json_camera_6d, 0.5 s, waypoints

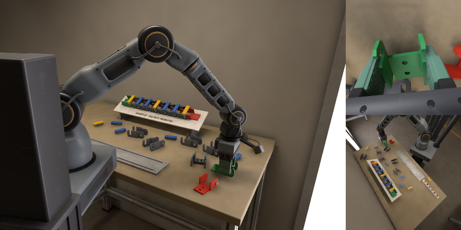R 191 176 878, -2 95 32, -45 28 -85, 55. Base. Camera 489, 3 -95 -33
{"arm": {"position": [0.191, 0.176, 0.878], "rotation": [0.894, 0.165, -0.416, -0.447, 0.279, -0.850], "gripper": 0.055}, "base": [0.000, 0.000, 0.000]}

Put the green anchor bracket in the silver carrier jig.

{"arm": {"position": [0.087, 0.112, 0.921], "rotation": [0.897, 0.172, -0.406, -0.440, 0.281, -0.853], "gripper": 0.046}, "base": [0.000, 0.000, 0.000]}
